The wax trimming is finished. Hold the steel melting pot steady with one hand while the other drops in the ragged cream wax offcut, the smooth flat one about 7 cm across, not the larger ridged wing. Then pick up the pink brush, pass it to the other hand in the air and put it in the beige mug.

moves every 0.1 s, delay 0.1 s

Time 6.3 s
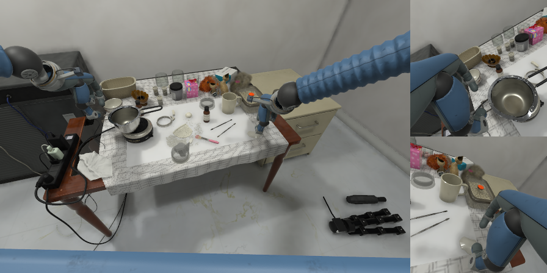C545 R563650418489599507527496596029t529537677i530613679m511570619r482565606e625514323 L387623408514599503519500402032t528465682i529384684m511430620r482435606e336511284

L501499499
hold
R500504499500501500500 L501502498
R500511498500503500500 L501509498
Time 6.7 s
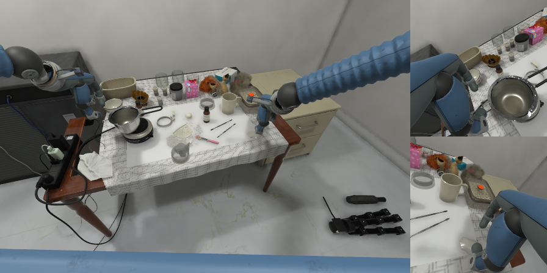C545 R563650418489599506527497596029t529537677i530613679m511570619r482565606e625514323 L387623409514599503519500402032t528465682i529384684m511430620r482435606e336511284

R498524498500505500500 L502519497
R497535498501507500500 L502528497
R497539498501506500500 L502529497
R499536498 L501525498
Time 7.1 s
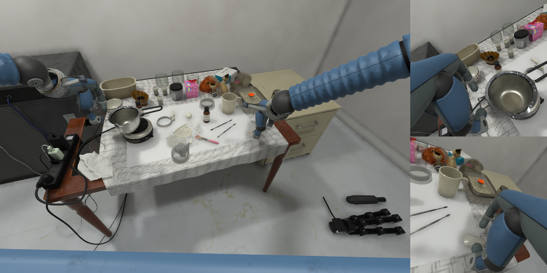C545 R562661417490599507534497594029t529537677i530613679m511570619r482565606e621522327 L387632408514599502519500402032t528465682i529384684m511430620r482435606e337514287

R501526498 L501515499
R501518499 L501506499
R501510499
R501507499t501501501
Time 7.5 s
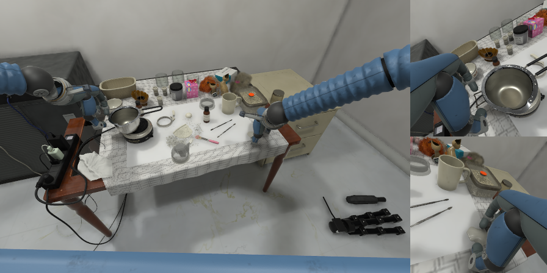C545 R562668417490599507535497594028t529537676i530613679m511570619r482565606e620527329 L387636408514599503519500402032t528465682i529384684m511430620r482435606e337516288

hold
Rt501500502
hold
Rt501501502i500500501
hold
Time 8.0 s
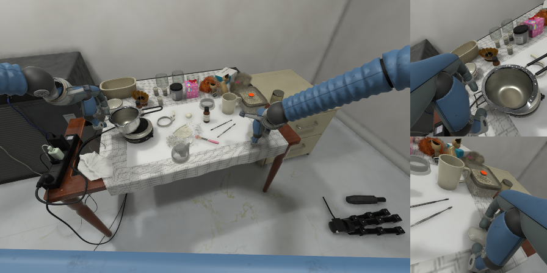C545 R562668418489599507535497594029t529537676i530613679m511570619r482565606e620528329 L387637408514599503519500402032t528465682i529384684m511430620r482435606e338516289

hold
R501505499t501502502i500500499 L501497499t500500499i500501498
Rt501506500i501496499 Lt501495494i501505494
R501504499 Li501505495
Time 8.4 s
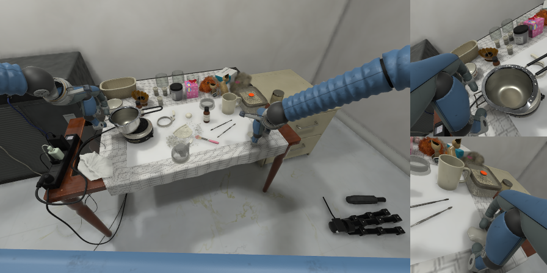C545 R562668417489599507535497594026t529538676i531611679m511570619r482565606e620528329 L387636408514599503519500402029t529464680i530387681m511430620r482435606e338516289

Rt500504500i500495500 Li501504497
Rt500498501i500495500 Li501504500
Ri500495500 Lt500498500i500505500
Ri501495500 Li500505500
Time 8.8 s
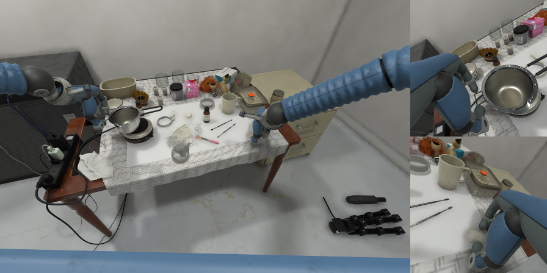C545 R562668418490599507535497594023t529539675i531606679m511570619r482565606e620528329 L387636408514599503519500402023t529460676i531393679m511430620r482435606e338516288

Ri501495500 Lt500497500i500505500
Ri501495500 Lt501493500i501505500
Ri500495500 Li501505500
Ri500499499 Lt500499499i500501499
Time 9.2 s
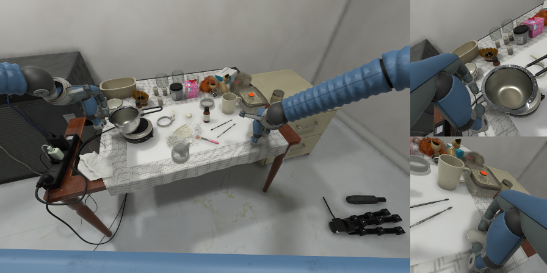C545 R562668418490599508535496594022t529538675i532601679m511570619r482565606e620528329 L387636408514599503519500402017t529456677i532397679m511430620r482435606e338516288

Rt500503500i500497498m500500499r500500499 Lt500498498i500504498m500500497r500500497
Ri500496498m500500495r500500496 Lt501496498i501506497m500501495r500500495
Rt500503500m500499495r500500495 Li501505498m500501495r500500495
Rm500500495r500500495 Lt500494499i501506498m500500495r500500495
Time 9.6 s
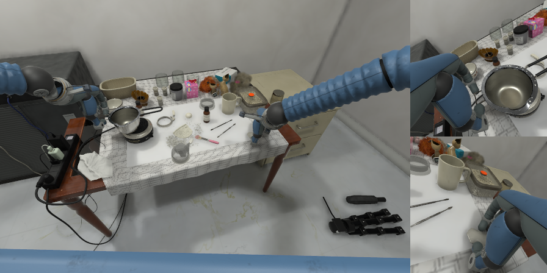C545 R562668418490599507535497594021t529539675i531601678m511570615r482565603e620528329 L387636408514599503519500402016t530456676i532398678m511430615r482435601e338516288

Rm500500495r500501496 Lm500500495r500499495
Lm500500495r500499496
Rm500500497r500501497 Lm500500495r500499496
Lm500500495r500499496
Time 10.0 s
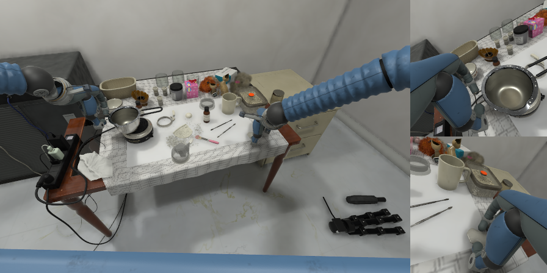C545 R562668418490599508535497594021t529539675i531601678m511570610r481566598e620528329 L387636408514599503519500402016t529456676i532398678m511430608r482434596e338516288

Lm500500495r500499496
Lm500499496r500499497
R501501498 Lm500499497r500498497
R501498498 Lm500498498
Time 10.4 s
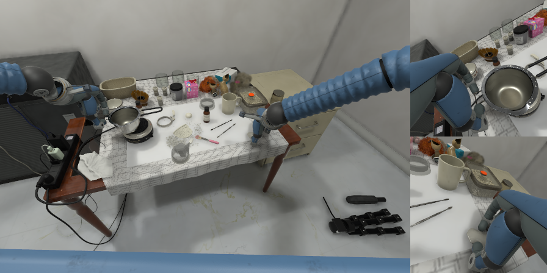C545 R562668418490599508535497594021t529539675i531601678m511570609r481566597e620528329 L387636408514599503519500402017t529456676i532398678m511429603r481432591e338516288

R501493498
R501487498
R498477498
R495466498500499501500 L500497498
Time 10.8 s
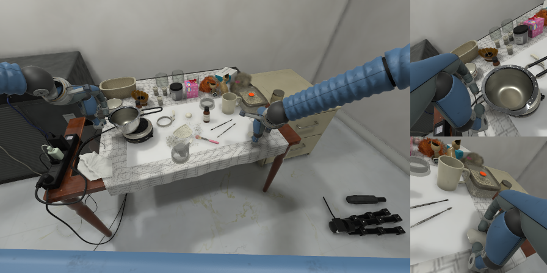C545 R562665417490599508535496594021t529539676i532601678m511570609r481566597e621525327 L387636408514599503519500402017t529456676i532398678m511428602r481431590e337516288

R482463496499496501500
R465466492499492502500
R450473489499489502500
R443478487499488503500
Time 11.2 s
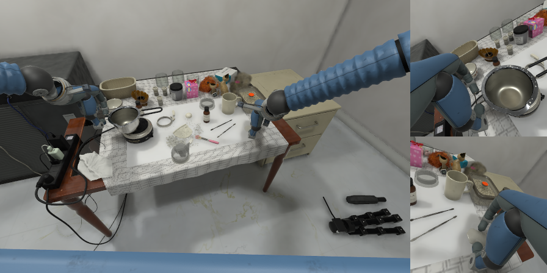C545 R551654415487599507528497596021t529539676i532601678m511570609r481566597e619517326 L387636408514599503519500402017t529456676i532398678m511428602r481431590e337516288

R442479488499487503500
R442480487499487504500
R441479487499487504500
R441480487499487504500
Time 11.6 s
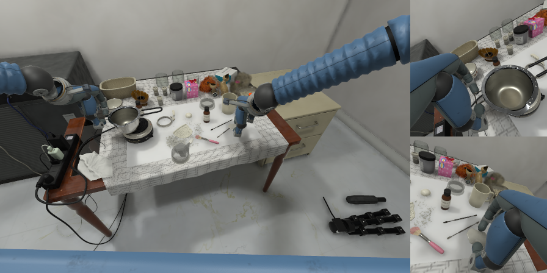C545 R531647410483599503513499599021t529539676i532601678m511570609r481566597e612513328 L387636408514599503519500402017t529456676i532398678m511428602r481431590e337516288

R441479488499487504500
R441479487499487504500
R442479487499487504500
R441479487499487505500 L501498499
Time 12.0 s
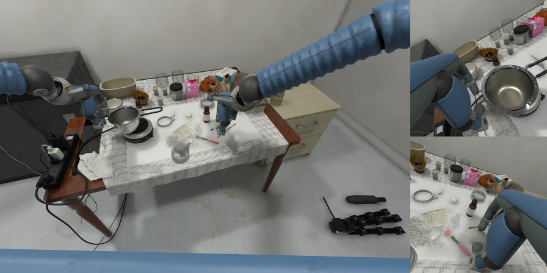C545 R509640406479598499497501600021t529539676i532601678m511570609r481566597e603509330 L387636408514599503519500402017t529456676i532398678m511428602r481431590e338516288

R441479488500487505500
R442479488500487505500
R442479488500487504500
R442479488499488504500
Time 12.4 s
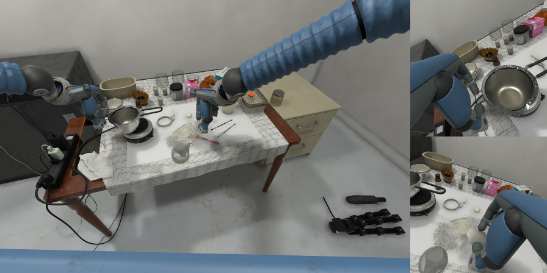C545 R488634401475597494481501598021t529539676i532601678m511570609r481566597e593505331 L387636408513599503519500402017t529456676i532398678m511428602r481431590e338516288

R441479488499488504500
R441478488500488505500
R441478489500488505500
R441479489500488505500
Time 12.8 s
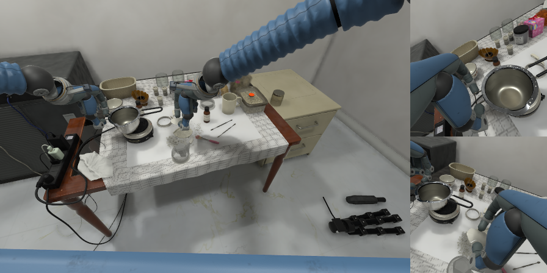C545 R467627397473596488466502594021t529539676i532601678m511570609r481566597e580501331 L388636408514599503519500402017t529456676i532398678m511428602r481431590e338516288

R440481493500489504500e463511505
R439483499501490504500e467524509
R439486506501492503500e468537512
R440489513501494503500
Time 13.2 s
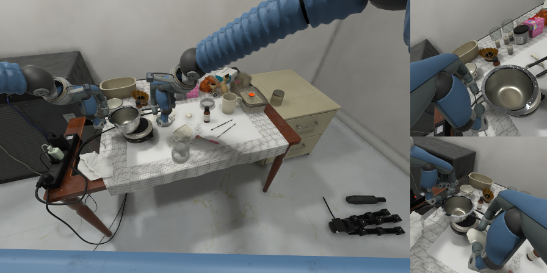C545 R446621396472595484454501589021t529539676i532601678m511570609r481566597e568506333 L388636408513599503519500402017t529456676i532398678m511428602r481431590e338515288

R442492521500497503500
R443495527501499503500
R445497530
R448500531e442555498
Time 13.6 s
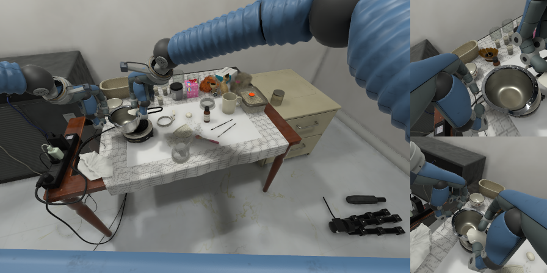C545 R425619403472594481450503587021t529539676i532601678m511570609r481566597e553522336 L388636408513599503519500402017t529456676i532398678m511428602r481431590e338515288

R456509528
R467521522
R480529514
R491528507503502502500
